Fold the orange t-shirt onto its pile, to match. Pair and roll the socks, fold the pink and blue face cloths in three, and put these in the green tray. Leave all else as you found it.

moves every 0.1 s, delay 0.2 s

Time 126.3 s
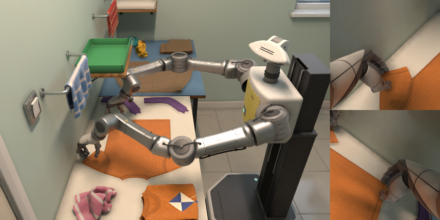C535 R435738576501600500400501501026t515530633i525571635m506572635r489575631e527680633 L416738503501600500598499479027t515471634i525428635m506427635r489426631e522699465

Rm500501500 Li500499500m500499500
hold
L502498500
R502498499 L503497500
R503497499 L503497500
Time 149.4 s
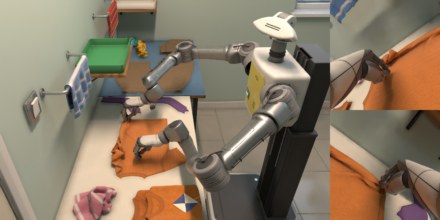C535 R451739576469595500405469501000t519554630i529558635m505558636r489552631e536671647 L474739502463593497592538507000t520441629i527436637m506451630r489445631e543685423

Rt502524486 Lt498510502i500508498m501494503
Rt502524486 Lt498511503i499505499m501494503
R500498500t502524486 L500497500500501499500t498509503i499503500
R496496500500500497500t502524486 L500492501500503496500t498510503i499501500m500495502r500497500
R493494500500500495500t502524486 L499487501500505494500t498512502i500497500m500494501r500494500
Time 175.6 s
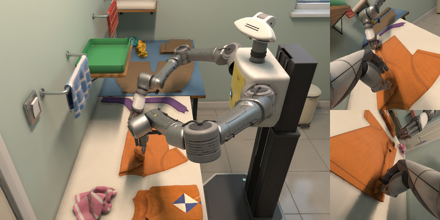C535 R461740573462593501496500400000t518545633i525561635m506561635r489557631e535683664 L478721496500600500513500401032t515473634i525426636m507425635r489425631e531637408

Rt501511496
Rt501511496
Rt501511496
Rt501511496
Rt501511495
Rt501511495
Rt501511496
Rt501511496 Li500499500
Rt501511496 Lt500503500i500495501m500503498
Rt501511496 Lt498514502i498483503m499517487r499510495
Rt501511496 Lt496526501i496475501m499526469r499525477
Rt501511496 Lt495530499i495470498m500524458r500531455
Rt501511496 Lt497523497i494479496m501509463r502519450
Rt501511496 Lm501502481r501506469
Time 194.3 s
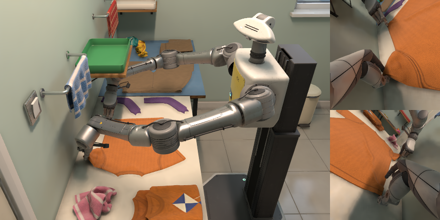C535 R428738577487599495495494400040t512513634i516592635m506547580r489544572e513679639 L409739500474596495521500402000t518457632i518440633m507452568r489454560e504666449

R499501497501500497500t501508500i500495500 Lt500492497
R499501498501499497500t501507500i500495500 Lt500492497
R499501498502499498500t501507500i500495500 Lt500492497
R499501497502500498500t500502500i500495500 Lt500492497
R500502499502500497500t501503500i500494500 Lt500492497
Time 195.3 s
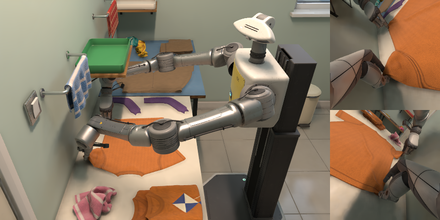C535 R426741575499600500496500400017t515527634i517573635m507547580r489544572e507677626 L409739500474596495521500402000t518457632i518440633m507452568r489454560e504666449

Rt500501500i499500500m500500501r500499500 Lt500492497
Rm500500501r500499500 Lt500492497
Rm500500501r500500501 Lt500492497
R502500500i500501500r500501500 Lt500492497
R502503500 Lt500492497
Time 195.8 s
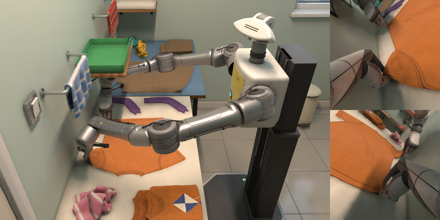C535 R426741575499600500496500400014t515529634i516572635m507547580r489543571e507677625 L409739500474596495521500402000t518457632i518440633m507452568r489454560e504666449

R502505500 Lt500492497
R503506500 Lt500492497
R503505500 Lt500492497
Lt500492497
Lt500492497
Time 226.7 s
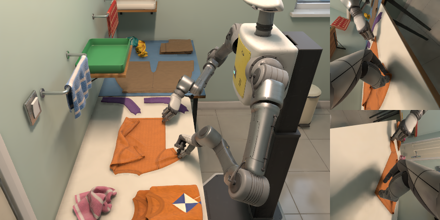C535 R503742579436577503496500400014t515530634i516572635m507547580r489543571e588689669 L520743506449585486527500404000t518457632i518440633m507451567r489453560e570685406

R501505499 Lt500494498
Lt500494498
R501503500 Lt500494498
Lt500494498
R501502500i500501501 Lt500494498
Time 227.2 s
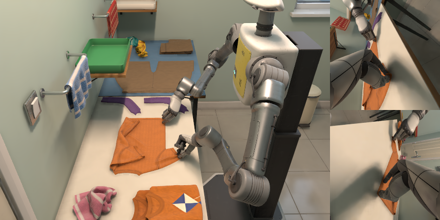C535 R503744579435576503496500400014t515529634i516571635m507547580r489543571e589691668 L520743506449585486527500404000t517457632i518440633m507451567r489453560e570685406

Lt500494498
Lt500494498
Rt500503500i500499500 Lt500494498
Rt500506499i501494499m500500499 Lt500494498
R501502500t501511497i502489497m500500497r500500497 Lt500494498
Rt501514496i502485495m500500496 Lt500494498
Rt501512497r500500497 Lt500494498
Rt500507498i501493498m500500497r500500497 Lt500494498
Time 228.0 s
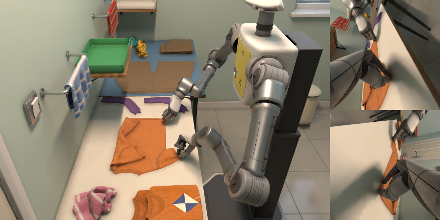C535 R503744579435576502496500400004t516536633i517564634m507547578r489544570e588691668 L520743506449585486527500404000t518457632i518440633m507451567r489453560e570685406

Rt499505499m500500497r500500497 Lt500494498
Rt500505499i501496500m500500497r500500497 Lt500494498
Rt500505499i501495499m500500497r500501497 Lt500494498
Rt500506498i501494498m500500497r500501497 Lt500494498
Rt500507498i501494498m500500497r500501497 Lt500494498
Rt500507498m500500497 Lt500494498
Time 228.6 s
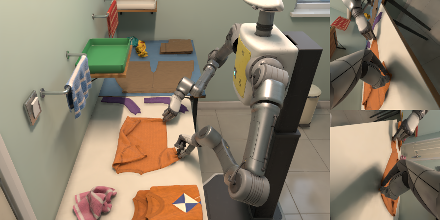C535 R503744579435576503496500400000t517541632i518558633m507547572r489544564e588691668 L520743506449585486527500404000t518457632i518440633m507451567r489453560e570685406

Rt500507498m500501498r500501498 Lt500494498
R501503501t500508498i501493498m500501498 Lt500494498
Rt500508498m500501499r500502499 Lt500494498
R500502501t500508498m500501499 Lt500494498
Rt500509497i501492497 Lt500494498
Rt500509497 Lt500494498
Rt500509497 Lt500494498
Rt500509497 Lt500494498
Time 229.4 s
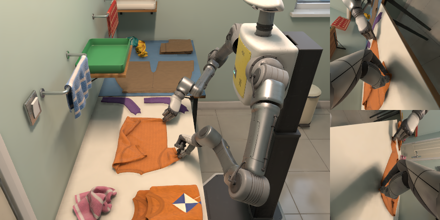C535 R503744579435576503496500400000t517541633i518558633m507549568r489547560e588690668 L520743506449585486527500404000t518457632i518440633m507451567r489453560e570685406

Rt500509497 Lt500494498
Rt500509497 Lt500494498
Rt500509497 Lt500494498
R500499501500500498500t500509497 L500496499500500498500t500494498
R499493501499500494500t500509497 L499486499501501496500t500494498
R496488501499500490500t500509497 L495477499501502493500t500496499i501505499
R495487501499500489500t500509497 L492473499502502492500t499500500i500501500
R494488501499500489500t500509497 L490473500502502492500t499500500m500500501
R494488500498500489500t500509497 L490473500502502492500t499500500i499500500m500500502r500501501
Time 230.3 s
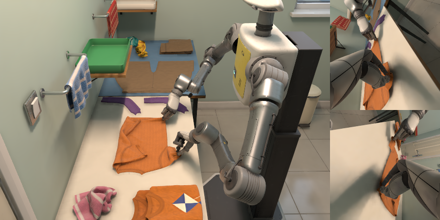C535 R502741579443582502496500400000t517541633i518558633m507549568r489547560e583686671 L518737506455588488525500403000t517457632i518440633m507451567r489453560e566680404

R493489501498500489500t500509497 L489475499502502492500r500501502
R493491500499499489500t500509497 L486480499502502492500t499499500i500501500
R493493500499499489500t500509497 L483484499502502493500t499500500i500501500
R492493500499500490500t500509497 L482485499501502493500t499500500m499501501
R492494501499500490500t500509497 L483484499501502493500t499499500
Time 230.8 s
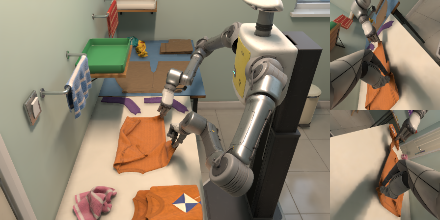C535 R499736579460592499496498400000t517541633i518558633m507549568r489547560e568675674 L512726506467594493521500402000t517458632i518439634m507452569r489454562e553665401

R492493501499500490500t500509497 L483483499502502493500t499499500
R492494501499500490500t500509497 L482486499502502493500i500501500
R491496500500499490500t500509497 L480490499502502493500e479469506
R491497500500499490500t500509497 L478493499501502493500
R491497501500500490500t500509497 L476493499501502493500t500497499i501503499
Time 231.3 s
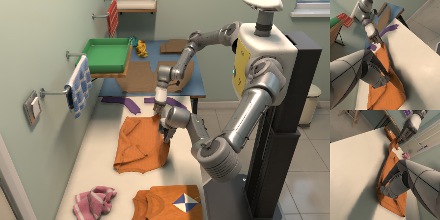C535 R495734580478597498496497400000t517541633i518558633m507549568r489547560e556664674 L503718506479598496518500402000t517458633i518439634m507453570r489454562e543649401

R490497501499500490500t500509497 L477493500501502492500t500496499i501505499m500499499r500500499
R490497500499500490500t500509497 L478493499501502492500t500494498i501506498
R491498500500500490500t500509497 L478495499501502493500t500493498i501507498m500499498
R492499500500499490500t500509497 L479499499501502493500t500491497i501508497r500499499
R492500500500499490500t500509497 L480503499501502493500t500491497i501509497
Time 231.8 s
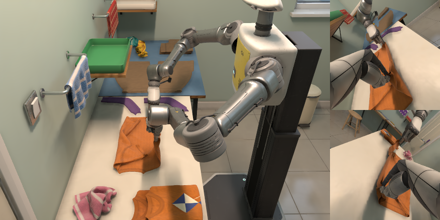C535 R490733580496600496496496400000t517541633i518558633m507549568r489547560e545658671 L491716505493600498514499401000t517457633i518441634m507452569r489454561e532634406

R492501499500500491500t500509497 L480504500501501493500t500491497
R492502499501500491500t500509497 L481504500501501494500t500491497
R492501500501500491500t500509497 L481504500501502494500t501490497
R493501500500500491500t500509497 L482506499500502494500t501490497i502510497
R494503500500500492500t500509497 L485509499500502493500t500491497i501508497
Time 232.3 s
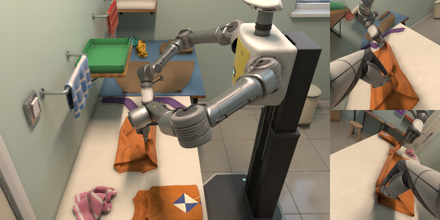C535 R486734580513599497496497400000t517541633i518558633m507549568r489547560e538658665 L480718505505600501511500401000t517457633i518441634m507451568r489453561e523628414

R495505500501500492500t500509497 L486512500500501494500t501490496i502510496
R496505500501500492500t500509497 L486513500500501494500t501489497i502511496
R495504500501500492500t500509497 L486513499500501495500t501489496
R495504500500499492500t500509497 L486513499500502495500t500491497i501509497e489517520
R495505501500499492500t500509497 L487516499500502494500t500490497i501511496e488518523
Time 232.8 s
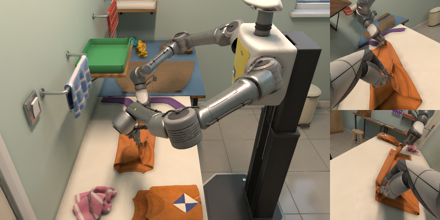C535 R483736580529596497495498400000t517541633i518558633m507549568r489547560e532660659 L471723505517599501507500400000t517456633i518440635m507451568r489453561e518635422

R496508500501500492500t500509497 L488521500500502494500t500491497i501509496e489523525
R496509500501500492500t500509497 L488525500500501494500t501490496i502511496e490528528
R496509500501500491500t500509497 L488526499500501494500t501489496i502512496e490527531
R497506500501500493500t500509497 L492520499500501496500t501489496e492521526
R500503499t500509497 L497509500500501498500t501489496e495511516
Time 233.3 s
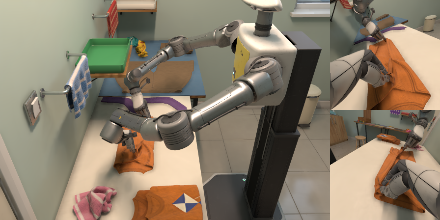C535 R481740580543590498496499400000t517541633i518558633m507549568r489547560e526663650 L465734505528596501504500400000t517456633i518440635m507451568r489453561e513646433

Rt500509497 Lt501490497i502510497
Rt500509497 Lt500494498i501505498
Rt500509497 Lt500496499i500504499m500500501
Rt500509497 Lt500495499r500501501
Rt500509497 L500500499t500495499m500501502
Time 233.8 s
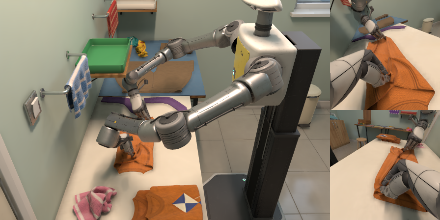C535 R480741580547588498496500400000t517541633i518558633m507549568r489547560e524664647 L463738505531595501503500400000t517457634i518441635m507451568r489453561e511651439

Rt500509497 Li501505498
R501499500t500509497 Lr500500501
Rt500509497
Rt500509497
R501499500t500509497
Rt500509497 L500499500
R499499500t500509497 L494499500500500498500
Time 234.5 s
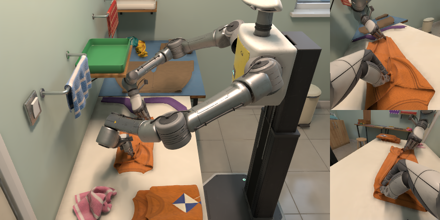C535 R480741580547588498496500400000t517541633i518558633m507549568r489547560e524664646 L463738505531595501503500400000t517457634i518440635m507452570r489454562e511651439

R498499500t500509497 L488499501501500497500
R497499500t500509497 L486500502
R496499501t500509497 L487501502500500499500m500500501
R496499501t500505499i501496499m500500502r500499502 L491500501t500498499i500503499m500500502r500501502
R497499500t499499501i499503501m500499505r500497507 L495500501t500501500i499500500m500502504r500501505
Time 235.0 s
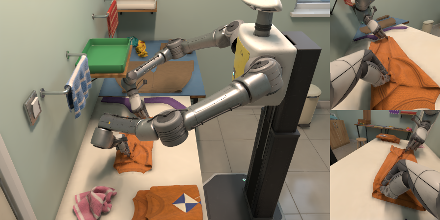C535 R479741580547588498496500400000t517541633i518558633m507549568r489547560e524664646 L458739505534594502503501400000t517457634i518440635m507452570r489454562e509653445

R497498500t498491502i498511502m500497509r500499507 L496500500t499507500i499495500m500501508r500501506
R496498501t498490501i498512501m500499509r500497508 L495500499500500501500t498511500i499491500m500499505r500501506
R492499501500500503500r500499505 L492499500500500503500i499491500m500499505r500501505
R488499500500500506500i500503500m500500502 L490498501500500506500t500502500i500498500r500501503
R486498500500500508500m500500502e495495495 L490497500499500508500t500501500i500498500m500500502
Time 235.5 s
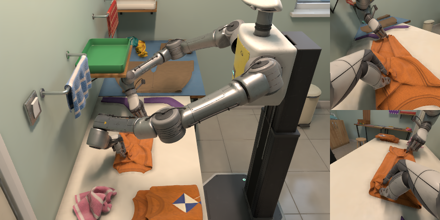C535 R476741581547588498496500400008t516533634i516568635m507546578r489544569e522664644 L453739505534594501503500400005t516465634i517435635m507453577r489456569e508655451

R487496501500500510500t500498500i500502500 L492496499499500510500t500502500i500497500m500500501
R491494501500500511500 L495494499500500509500t499504500i499496500
R496492501499500511500t500498500i500502500 L500492500500500508500e501492488
R498490501498500511500t500497500i500503500 L502491501500500508500t499504500i499496500
R499489501497500511500 L502491501500500508500t500502500i500497500
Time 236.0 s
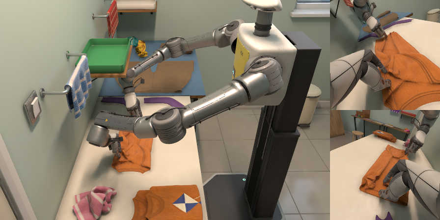C535 R469740581532595498496499400013t515530634i517571635m507547580r489544571e522662645 L448738505520598501503500400012t515469634i517430635m507453580r489456571e508653448

R503488502497501513500 L504488500501500509500t500503500i500497500
R507487503497501516500t500498500i500502500 L506485500503500510500
R510485504497501517500 L507483500504500510500i500498500
R510485503497501516500t500499500 L507484500503500510500
R507491502498501509500 L505490500502499507500
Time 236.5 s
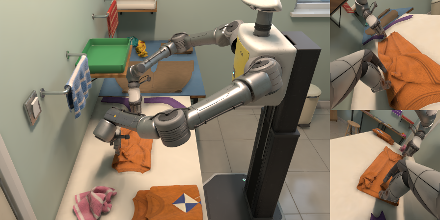C535 R468734582508599494496494400017t515527634i517574635m507547580r489544571e530660657 L449732506504600503503503400017t515473634i516426635m507453580r489456571e511647437

R503497500499500503500
hold
hold
R506501499501500503500t500499500i500501500 L502500516500501503500t500502500i500499500e494499510
R511502498502500505500t500498500i500502500 L503501533500501506500t500503500i500498500e490498517
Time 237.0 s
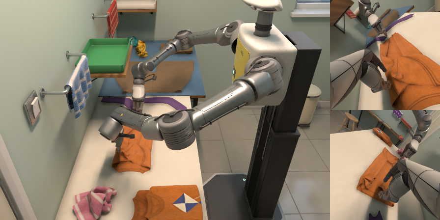C535 R470732583496600492496491400018t515526634i517575635m507547580r489544571e536658664 L449729506496600505503505400018t515473634i517425635m507453580r489456571e514644430

R513503498502500506500 L504502541500501508500e488498521
R512504498502500506500t499497500i499502500 L503502541500500508500t500502500i500498500e489499521
R512504498503500507500e506500505 L502503539500500508500t500502500i500498500e488499523
R512503497502499507500i500502500 L502503539500501508500
R510502497501499505500 L504503538499501506500
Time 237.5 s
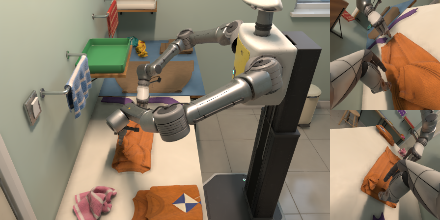C535 R474733582487599495497495400022t514524634i516577635m507547580r489544571e539658666 L450730523485599505502506400022t514476634i517423635m507453580r489456571e510642437

R508502498501500504500 L506502537499500505500
R507502498501500504500 L506502535499500504500
R507502498501500504500 L506503534499500503500
R506502497501499504500 L505503535499501503500
R506501497501499504500 L505503535499501504500
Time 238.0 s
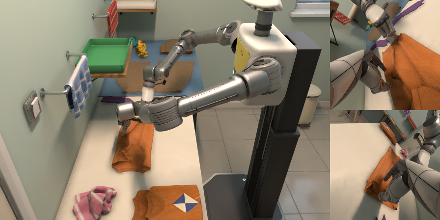C535 R478735581479598498498497400024t514523634i517579635m507547580r489544571e543659669 L451732543477597503500503400024t514477634i517421635m507453580r489456571e504642450

R506501498501500504500 L506502535499500504500
R507502498501500504500 L506503535499500503500
R507502498501499504500 L506502535499500503500
R506501498501499504500 L505503534499500503500
R505502498 L505505530
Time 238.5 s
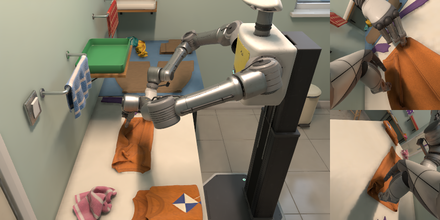C535 R481736580472596499499499400024t514523634i517579635m507547580r489544571e547662670 L453734562472596501499501400024t514477634i517421635m507453580r489456571e503650463

R503503497 L503506527
R502504498 L502507525e501506529
R502503499 L502507523e502505527
R502501499 L503504514e502505517
Le501502507
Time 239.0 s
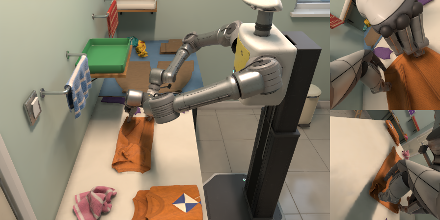C535 R482738580469595500500499400024t514523634i517579635m507547580r489544571e548665670 L455738577470596500499500400024t514477634i517421635m507453580r489456571e504655478

L501498499
hold
L501499499500501501500
hold
hold
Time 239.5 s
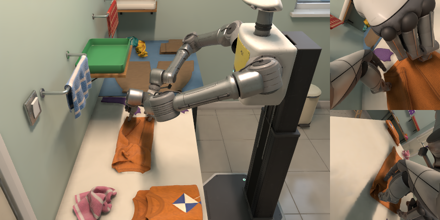C535 R482738580469595500500499400024t514523634i517579635m507547580r489544571e549665670 L455739580470595500499500400024t514477634i517421635m507453580r489456571e504656482

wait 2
L502498498
R501499498
hold
L502499499
hold
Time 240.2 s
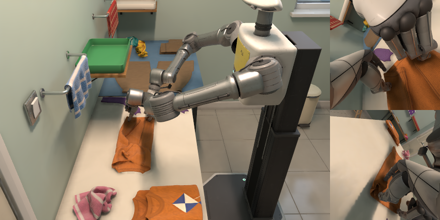C535 R482738580469595500500499400024t514523634i517579635m507547580r489544571e549665670 L455739580469595500499500400024t514477634i517421635m507453580r489456571e504656482

hold
R502501499 L501501499
R502505500 L501505498
R501508500 L501507498
R501508500 L501508498
R501508499 L501508498
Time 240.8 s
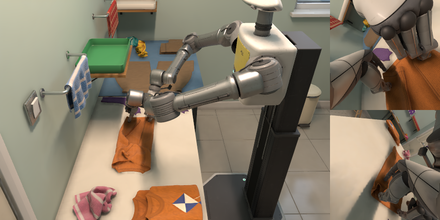C535 R482740580469595500500499400024t514523634i517579635m507547580r489544571e549666669 L455740580470595500499500400024t514477634i517421635m507453580r489456571e504657482

R502505499 L501508497
R503502499 L501507497
R502501500
Ri500500501 L501505498t500497500i500503500
L501504498t501492499i501508499m500500497r500500497
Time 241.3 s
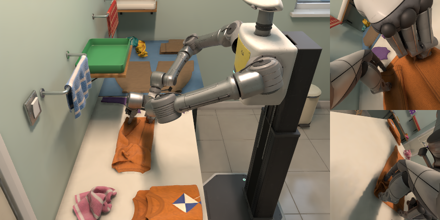C535 R483743580469595499500499400024t514523634i516579635m507547580r489544571e549668669 L455743579469595501498500400024t514477634i516421635m507453580r489456571e505659483

R500502499 L501503498t501486498i501513498
L502503498t501487498m500500496r500500497
R500502500 Lt500493499i500505499m500500497r500500497
Ri499501500 Lt500498500i500500501m500500497r500500497
Lt499501501i499497501m500500497r500500497
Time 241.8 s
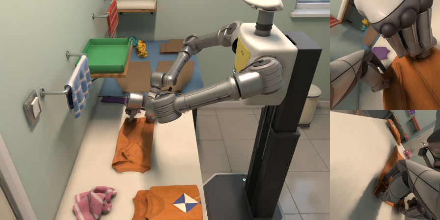C535 R483743580469595499500499400023t514523634i516578636m507547580r489544571e549668669 L455743579469595500499500400008t516467632i517433633m507453576r489456568e505659483

Lm500500497r500499497
R500502499t500501500i501499500 L501502498t499502501i499497501r500499499
Rt501508499i502492499m500500499r500500499 L501502497t499504501i500496501m500500502r500500502
R500503498t501515497i502485497m500500496r500500497 Lt499505501i500496501m500499504r500501506
Rt501518496i502481496 L501503496t499506501m500500505r500501506
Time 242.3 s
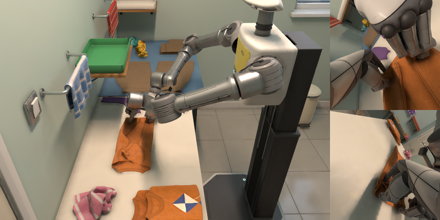C535 R483743580469595499500499400023t514523634i516578635m507547580r489544571e549668669 L455743579469595500499500400010t516467633i516430635m507453572r489456564e505659483

R501502499t501514496i502484496m500500496r500500497 L501502496t500501501i500501500m500500506
R501502499t500510497i502489497m500500497r500500497 L501502496t500495500i500506499m500501503r500500501
R500502498t499508498i501492498m500500497r500500497 L501503496t501488498i502513497m500500498r500500497
R500502498t499507498m500500497r500500497 L502503496t501484495i502517495
Rt500508498i501492498m500500497r500501497 L502502497t501485495i502513496m500500496r500500497
